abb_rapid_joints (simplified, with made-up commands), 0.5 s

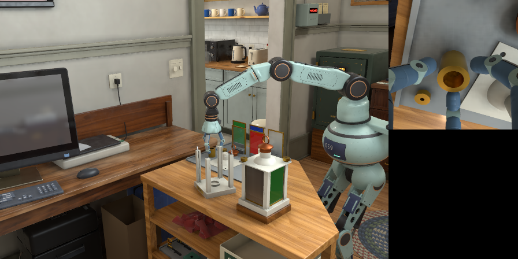R joints 20 62 50 3 61 -121, 616 -235 49, 0 0 -100, -16 99 0, 44, tips 0 -30 146, 26 15 147, -26 15 147. Torso joints 272. Base. Camera 1370 1326 693, -37 -88 -30, -92 40 -3
MoveAbsJ [20.0,61.7,49.6,2.8,61.1,-120.6], v10, fine, tool0;
g_MoveTo 44.2;
Set_thumb [0.0,-29.9,146.4];
Set_index [26.4,14.9,146.5];
Set_middle [-26.1,15.1,146.7];
Set_torso [271.7];
Set_base [0.0,0.0,0.0];

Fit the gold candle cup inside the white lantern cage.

MoveAbsJ [20.0,61.7,49.7,2.8,60.9,-120.7], v10, fine, tool0;
g_MoveTo 34.4;
Set_thumb [0.0,-25.9,146.4];
Set_index [22.4,12.9,146.5];
Set_middle [-22.1,12.1,146.7];
Set_base [-0.2,-0.1,0.0];
